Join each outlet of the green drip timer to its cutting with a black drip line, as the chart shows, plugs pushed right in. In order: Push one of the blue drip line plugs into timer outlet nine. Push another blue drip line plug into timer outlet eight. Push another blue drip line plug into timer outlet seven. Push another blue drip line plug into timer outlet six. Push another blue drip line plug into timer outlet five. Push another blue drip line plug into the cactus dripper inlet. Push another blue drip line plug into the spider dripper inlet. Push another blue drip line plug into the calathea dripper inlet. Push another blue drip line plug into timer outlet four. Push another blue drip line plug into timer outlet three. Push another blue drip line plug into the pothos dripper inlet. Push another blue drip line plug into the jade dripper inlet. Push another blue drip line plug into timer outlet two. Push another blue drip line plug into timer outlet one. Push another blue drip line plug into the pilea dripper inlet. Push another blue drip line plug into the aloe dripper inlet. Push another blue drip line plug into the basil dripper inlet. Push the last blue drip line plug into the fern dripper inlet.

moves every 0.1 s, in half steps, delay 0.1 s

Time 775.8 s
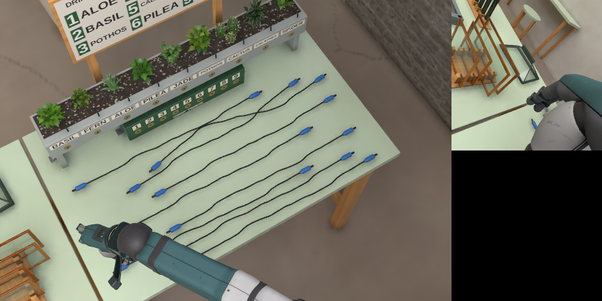C565 R427854350500600500413500548096t515488623i521606624m504606625e531794297

hold
R500498500
R500492500e500492500
R500484500e500482500
R500474500e500474500
R502468501e500466500
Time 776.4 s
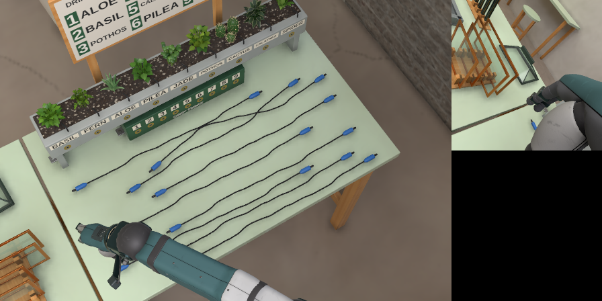C565 R427852350500600500413500548096t515488623i521606624m504606625e531792297

R500460500e500460500
R500452500e500456500
R500446500e500456500
R500448500e500456500
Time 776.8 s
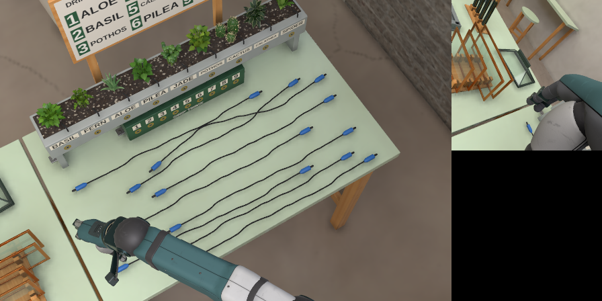C565 R427844350500600500413500548096t515488623i521606624m504606625e531784297

R502452501e500456500
R500456500e500456500
R500458500e500456500
R500458500e500456500
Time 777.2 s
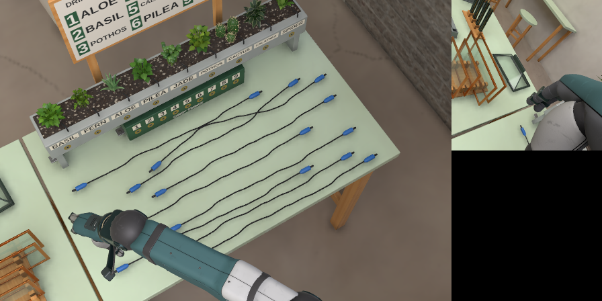C565 R427832350500600500413500548096t515488623i521606624m504606625e531772297

R502456501e500456500
R500456500e500456500
R500456500e500456500
R500456500e500456500
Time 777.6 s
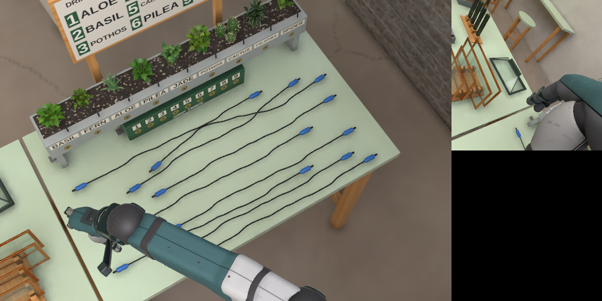C565 R427823350500600500413500548096t515488623i521606624m504606625e531763297

R500456500e500456500
R500456500e500456500
R500458500e500456500
R502456501e500456500
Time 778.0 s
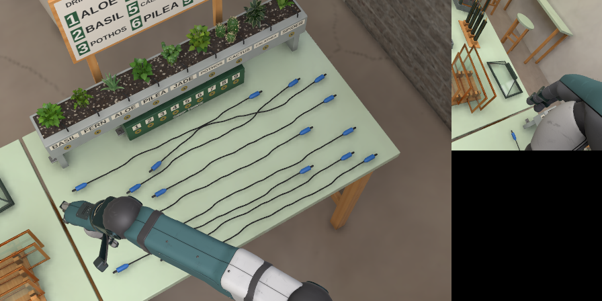C565 R427815350500600500413500548096t515488623i521606624m504606625e531756297

R502458501e500458500
R500460500e500458500
R500458500e500458500
R500456500e500458500
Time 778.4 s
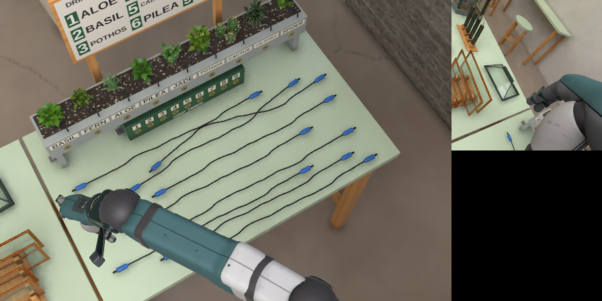C565 R427805350500600500413500548096t515488623i521606624m504606625e531745297

R500456500e500458500
R500458500e500458500
R500458500e500458500
R500458500e500458500
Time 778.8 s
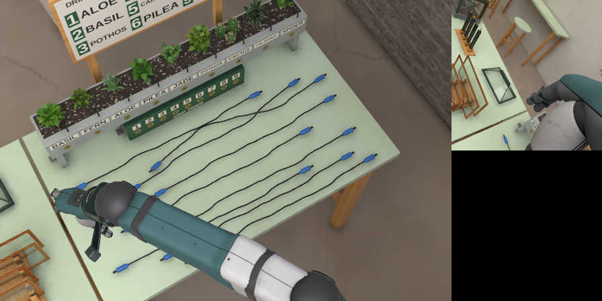C565 R427797350500600500413500548096t515488623i521606624m504606625e531738297

R502458501e500458500
R502460501e500458500
R500458500e500458500
R500456500e500458500
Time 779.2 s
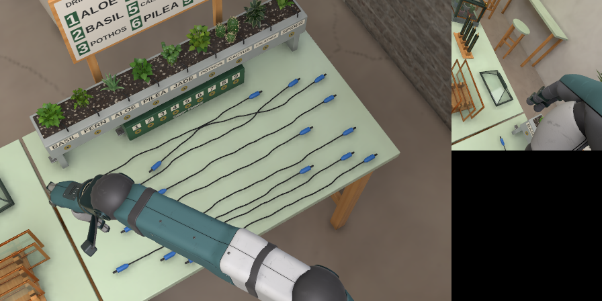C565 R427788350500600500413500548096t515488623i521606624m504606625e531729297

R500460500e500458500
R500468500e500458500
R500476500e500464500
R500484500e500478500
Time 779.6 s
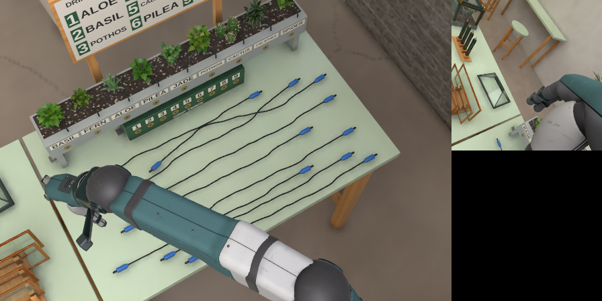C565 R427780350500600500413500548096t515488623i521606624m504606625e531720297

hold
hold
hold
hold
hold
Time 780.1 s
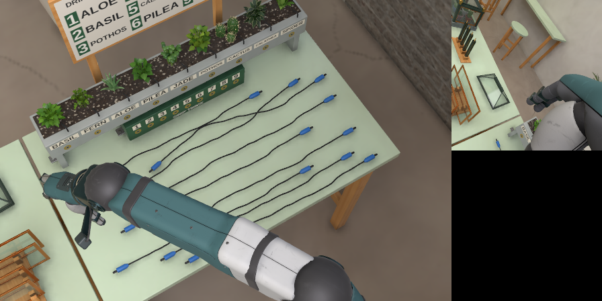C565 R427778350500600500413500548096t515488623i521606624m504606625e531718297

B500500491
B500500476
R501498503 B500500457
R503500505 B500500443
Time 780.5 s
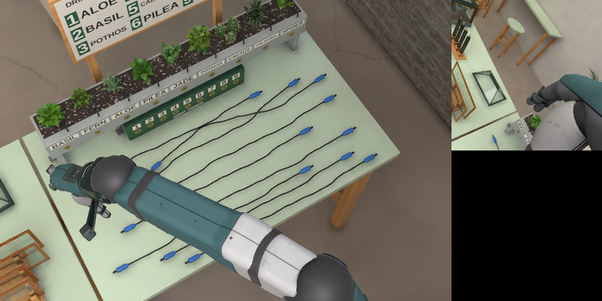C565 R431778357500600500415500552096t515488623i521606624m504606625e532718298

B500500435
R502500500 B500500435
B500500440
B500500451
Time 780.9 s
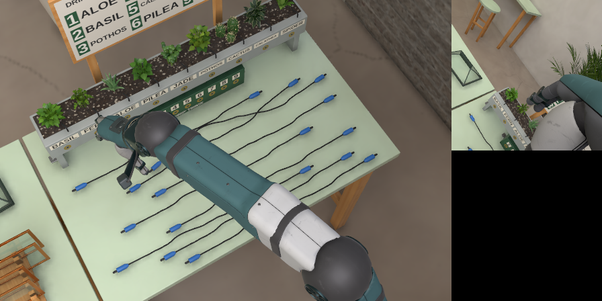C565 R453778384500600500427500569096t515488623i521606624m504606625e540718306

B500500467
R498498498 B501500485
B507500497
R498500500 B518500502
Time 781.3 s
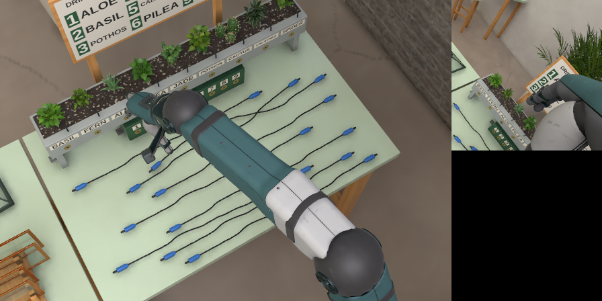C565 R460778391500600500432500573096t515488623i521606624m504606625e543718309

B532500501
B544500500
R500502506 B554500499
B561500499
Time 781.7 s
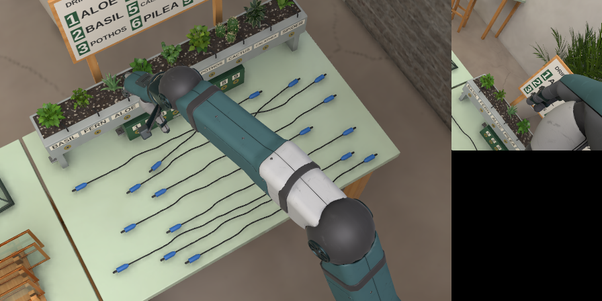C565 R457778406500600500432500573096t515488623i521606624m504606625e541718320

B564500499
B565500499
B562500499
B556500499
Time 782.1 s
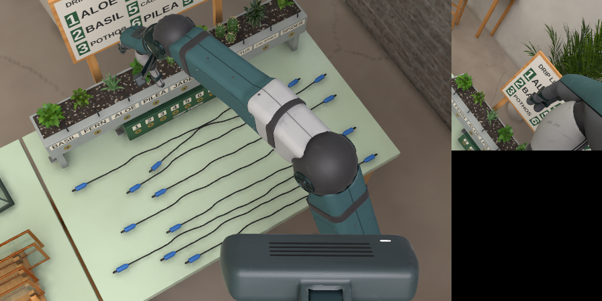C565 R454778432500600500432500573096t515488623i521606624m504606625e537718346

B547500499
B537500500
B524500500
B510500501
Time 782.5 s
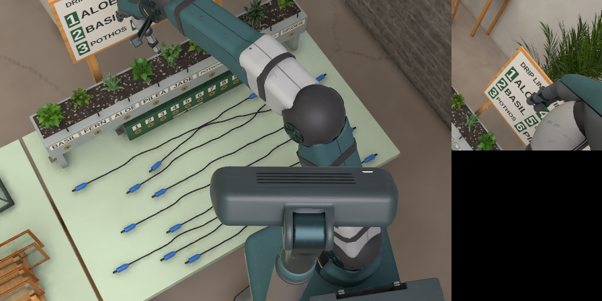C565 R451778452500600500432500573096t515488623i521606624m504606625e534718369

B501500509
B499500524
R498498498 B500500541
R496502502 B500500555
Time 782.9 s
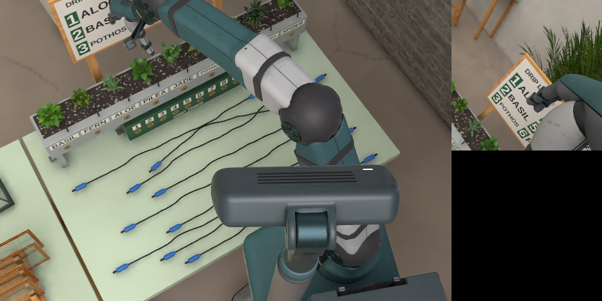C565 R446778446500600500429500570096t515488623i521606624m504606625e533718368

R498502500 B500500565
B500500570
R503498496 B500500570
B500500564
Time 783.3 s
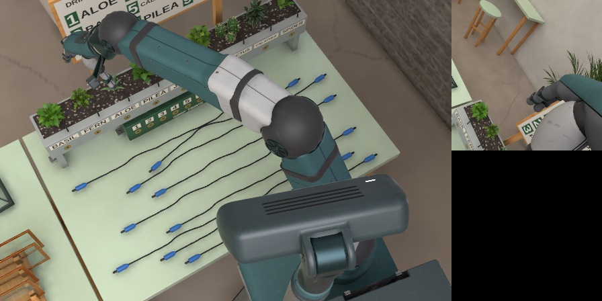C565 R424778422500600500417500555096t515488623i521606624m504606625e525718362

B500500553
B500500538
R501500503 B500500521
hold
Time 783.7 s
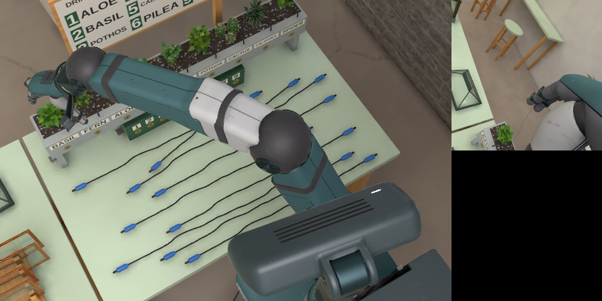C565 R412778402500600500410500543096t515488623i521606624m504606625e520718356

R500500504
hold
hold
hold
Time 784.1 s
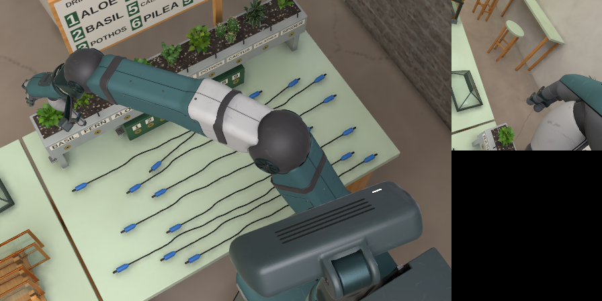C565 R412778402500600500410500543096t515488623i521606624m504606625e520718355

E502507
E507525
E513542
E514545
hold
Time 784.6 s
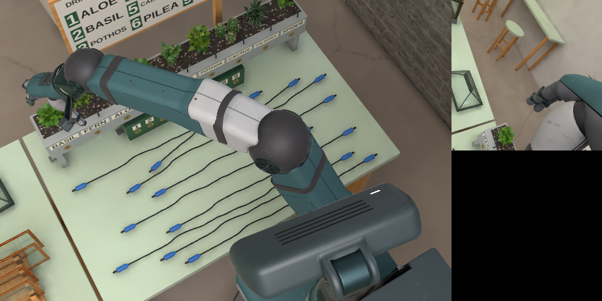C565 R412778402500600500410500543096t515488623i521606624m504606625e520718355

hold
hold
hold
hold
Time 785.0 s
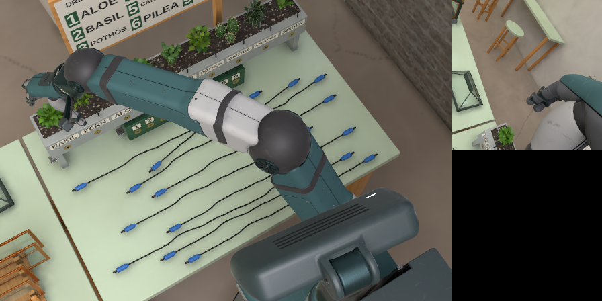C565 R412778402500600500410500543096t515488623i521606624m504606625e520718355

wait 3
Ri498500500m500487500
Ri496500500m500461491
Ri495500500m501443468
Rm502453453
Ri498500500m502476459
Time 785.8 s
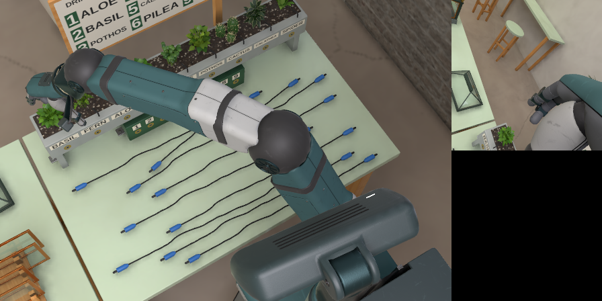C565 R412778402500600500410500543084t515488623i518606624m504568616e520718355

hold
hold
hold
R528518515503502499500t500509501i499491501
